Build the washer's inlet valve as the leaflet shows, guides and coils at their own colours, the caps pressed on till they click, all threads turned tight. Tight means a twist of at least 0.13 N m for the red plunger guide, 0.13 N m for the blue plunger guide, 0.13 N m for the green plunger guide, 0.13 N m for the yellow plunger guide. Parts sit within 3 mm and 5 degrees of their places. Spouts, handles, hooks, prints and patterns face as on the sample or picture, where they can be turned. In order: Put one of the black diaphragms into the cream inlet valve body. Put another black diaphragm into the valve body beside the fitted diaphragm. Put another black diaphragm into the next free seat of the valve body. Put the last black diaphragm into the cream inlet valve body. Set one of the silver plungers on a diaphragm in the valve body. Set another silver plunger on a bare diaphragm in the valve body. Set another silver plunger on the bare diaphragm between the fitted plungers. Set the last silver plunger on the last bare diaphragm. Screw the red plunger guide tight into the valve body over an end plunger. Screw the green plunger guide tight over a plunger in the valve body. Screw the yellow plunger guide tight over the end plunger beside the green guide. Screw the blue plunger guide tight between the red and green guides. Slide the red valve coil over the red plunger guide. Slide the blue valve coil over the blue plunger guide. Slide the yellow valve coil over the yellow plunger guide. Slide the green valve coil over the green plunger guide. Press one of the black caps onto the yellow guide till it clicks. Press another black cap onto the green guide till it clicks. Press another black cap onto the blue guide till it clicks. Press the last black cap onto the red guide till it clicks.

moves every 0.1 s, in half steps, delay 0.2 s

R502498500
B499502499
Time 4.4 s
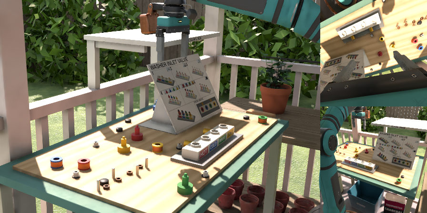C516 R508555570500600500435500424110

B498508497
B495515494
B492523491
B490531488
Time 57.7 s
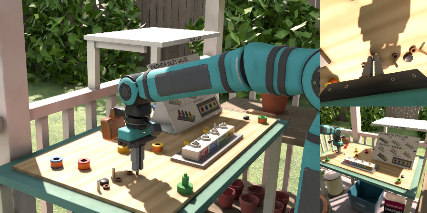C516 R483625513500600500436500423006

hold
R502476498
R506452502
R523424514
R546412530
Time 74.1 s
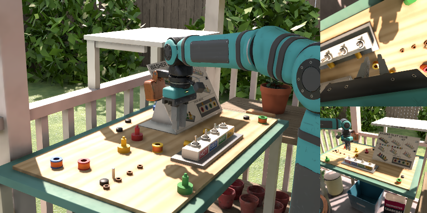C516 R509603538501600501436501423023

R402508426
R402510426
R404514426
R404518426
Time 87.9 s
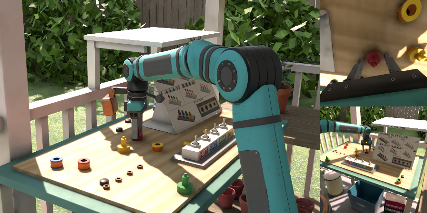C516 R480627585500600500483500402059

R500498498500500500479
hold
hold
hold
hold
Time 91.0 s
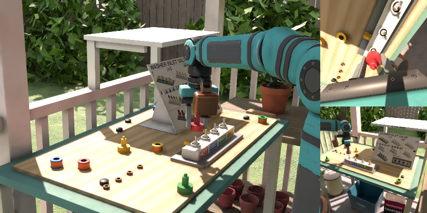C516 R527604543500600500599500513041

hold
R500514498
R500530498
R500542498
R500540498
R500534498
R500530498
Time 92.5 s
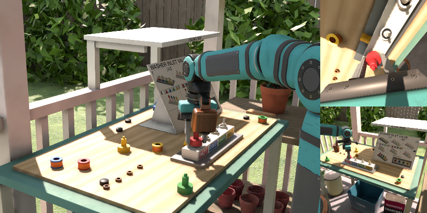C516 R527616543500600500599500511041

R500504498500628500500
R500504498500630500500
R500504498500630500500
R500504498500630500500
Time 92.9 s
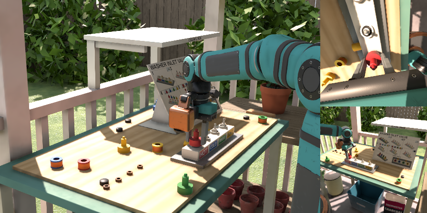C516 R527616543500600500579500439041

R500504498500628500500
R500504498500628500500
R500504498500630500500
R500504498500630500500
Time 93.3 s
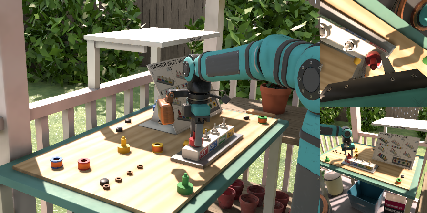C516 R527616543500600500508500400041

R500504498500630500500
R500504498500630500500
R500502498500630500500
R502502498500630500500
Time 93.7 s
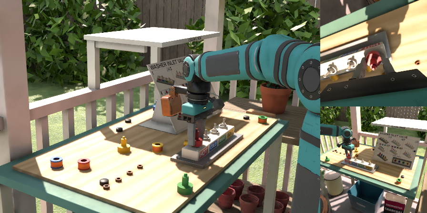C516 R527616544500600500424500435041

R502502498500628500500
R502502498498628500500
R500502498498630500500
R500502498500630500500
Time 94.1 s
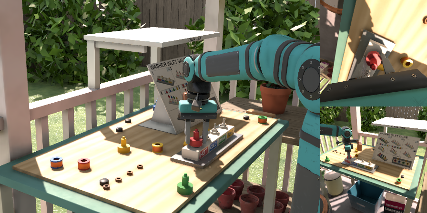C516 R527616544500600500401500513041

R500502498500630500500
R500502498500630500500
R500502498500630500500
R500502498500628500500
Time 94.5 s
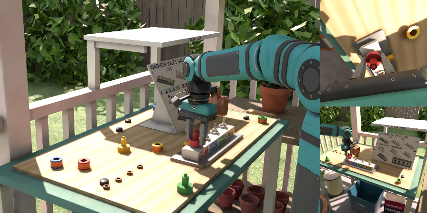C516 R527616544500600500435500576041

R500502498500628500500
R500502498500630500500
R500502498498630500500
R500502498498630500500
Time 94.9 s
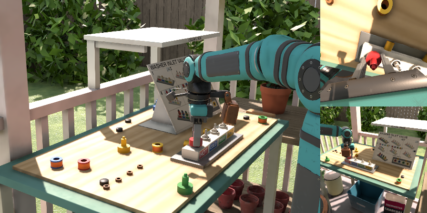C516 R527616543500600500513500599041

R500502498500622500500
R500502498500584500500
hold
hold
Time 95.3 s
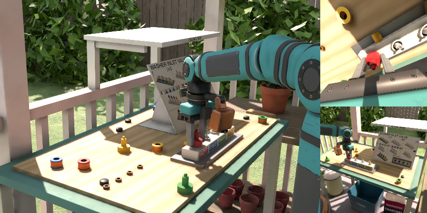C516 R527616543500600500583500556041

hold
R500502498500500500511
hold
hold
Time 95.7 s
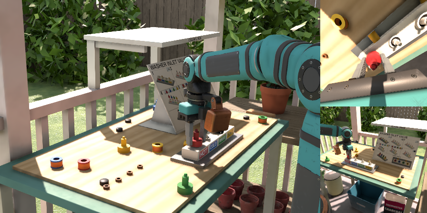C516 R527616543500600500585500552041

hold
R500496498500494500500
R500498498500454500500
R500498498500410500500
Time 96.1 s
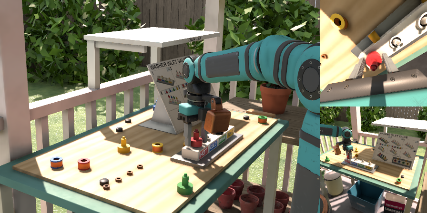C516 R527617543500600500585500553052

R500498498500380500500
R500496498500374500500
R500496498500372500500
R500498498500372500500
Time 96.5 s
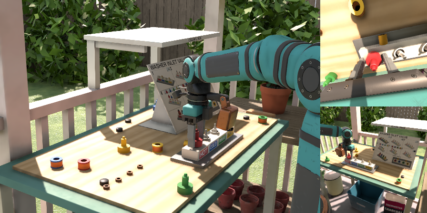C516 R527617543500600500543500590052

R500498498500372500500
R502498498500372500500
R502498498500372502500
R500498498500372502500
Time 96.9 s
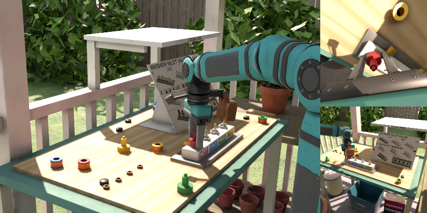C516 R527617543500600500462501592052

R500498498502372502500
R500496498502372500500
R502496498502372500500
R500498498500372500500
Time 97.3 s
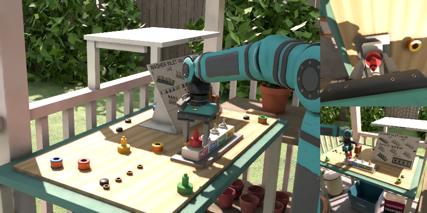C516 R527617543500600500403500524052

R500498498500372502500
R500498498500372502500
R502498498500372502500
R500498498500372500500
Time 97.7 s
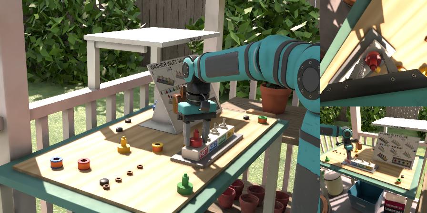C516 R527617543500600500417500444052

R500498498500372500500
R500496498500372500500
R502496498500372502500
R500496498500372502500
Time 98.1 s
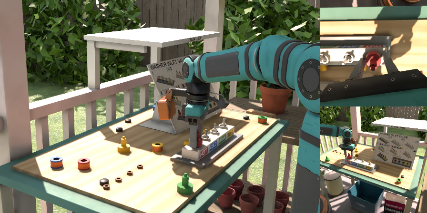C516 R527617543500600500487500401052

R500498498500372500500
R500498498500372500500
R500498500500372500500
R500498500500372500500
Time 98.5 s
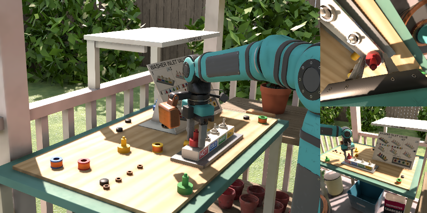C516 R527617543500600500556500417052

R500498498500372500500
R500498498500378500500
R500498498500418500500
R500498498500462500500
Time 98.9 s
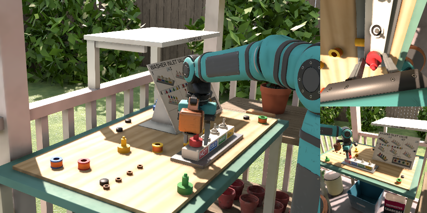C516 R527617543500600500599500486052

hold
hold
hold
R502498498500500500486
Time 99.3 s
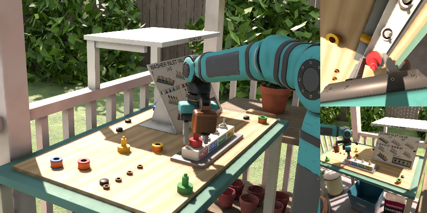C516 R527617543500600500599500513052

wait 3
R500498498500500500496
hold
hold
R500498498500546500500
R500498498500594498500
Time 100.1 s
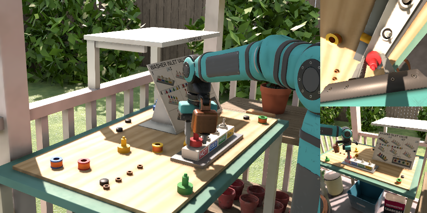C516 R527617543500600500599500513041

R500498498500624498500
R500498498500628500500
R502498498500628500500
R502498498500628500500
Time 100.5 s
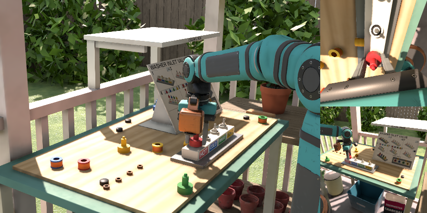C516 R527617543500600500594500466041

R502498498500628498500
R502498498498628498500
R502498498498628500500
R502498498498628500500
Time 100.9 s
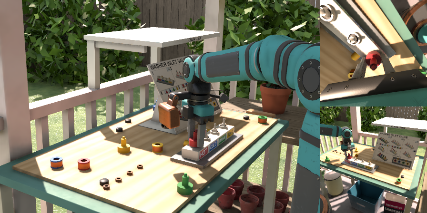C516 R527617543500600500528500404041

R502498496498628500500
R502498496498628500500
R502498496498628500500
R502498496498628500500
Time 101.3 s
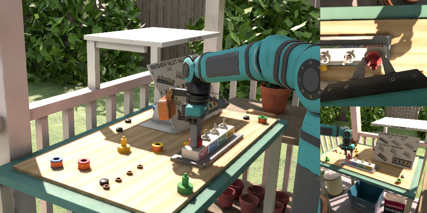C516 R527617544500600501447500415041

R500498496498628500500
R500496496500628500500
R500496496500628500500
R500496496500628500500
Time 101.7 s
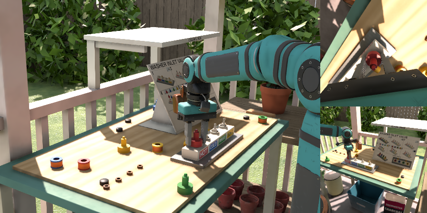C516 R527617544500600500404500472041

R500496496500628500500
R500496496500628500500
R500496496500628500500
R500496496500628500500
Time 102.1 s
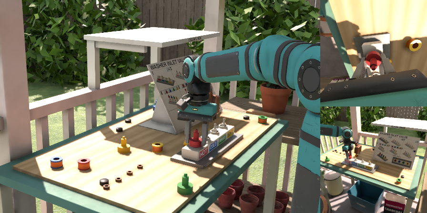C516 R527617544500600500415500552041

R500496496500628500500
R500496498500628500500
R500496498500628500500
R500496498500628500500
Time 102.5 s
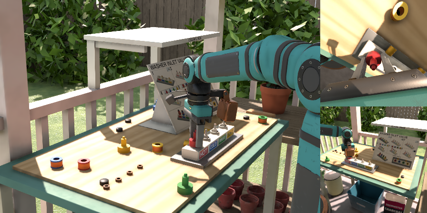C516 R527617543500600500482500598041

R500496498500628500500
R500496498500622500500
R500496498500582500500
R500496498500538500500
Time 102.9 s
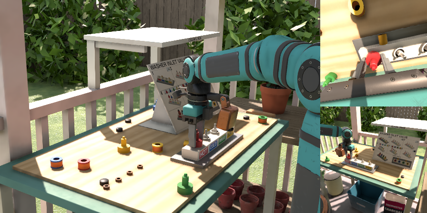C516 R527617543500600500561500579041

hold
hold
hold
hold
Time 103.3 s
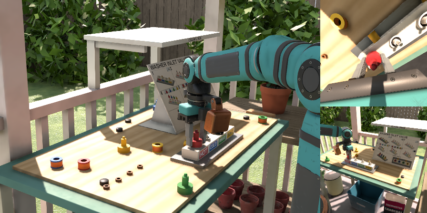C516 R527617543500600500585500552041

hold
hold
R500494498
hold
hold
R500494498500500500511
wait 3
R500500498500476500500
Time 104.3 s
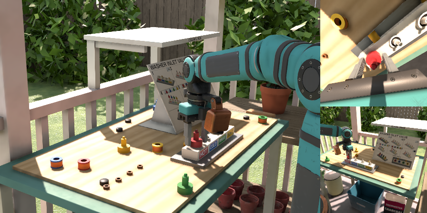C516 R527616543500600500585500552052

R500500498500432500500
R500498498500394500500
R500498498500376500500
R500498498500372500500
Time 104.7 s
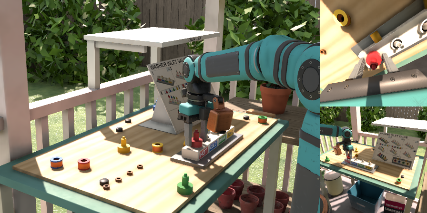C516 R527617543500600500569500573052

R500498498500370500500
R500498498502370500500
R500498498502372502500
R500498498500372502500
